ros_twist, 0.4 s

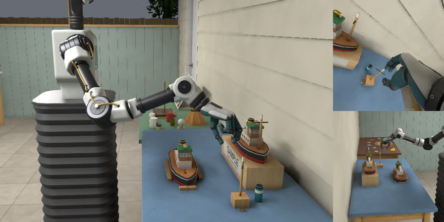R 557 -555 222, 19 -12 -97, 92 -31 22, 27, tips 15 26 124, 24 68 125, 6 68 125, -10 40 66, -21 39 59. Base. Camera 274 -1592 577, 8 97 -24, 100 -8 1

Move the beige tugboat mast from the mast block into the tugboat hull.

twist: {linear: {x: 0.093, y: -0.056, z: -0.040}, angular: {x: 0.19, y: -0.16, z: -0.03}}
gripper: {position: 0.027}
thumb: {thumb_x: 0.000, thumb_y: 0.000, thumb_z: 0.000}
index: {index_x: 0.000, index_y: 0.000, index_z: 0.000}
middle: {middle_x: 0.000, middle_y: 0.000, middle_z: 0.000}
ring: {ring_x: 0.000, ring_y: 0.000, ring_z: 0.000}
little: {little_x: 0.000, little_y: 0.000, little_z: 0.000}
cmd_vel: {linear: {x: 0.000, y: 0.000}, angular: {z: 0.000}}
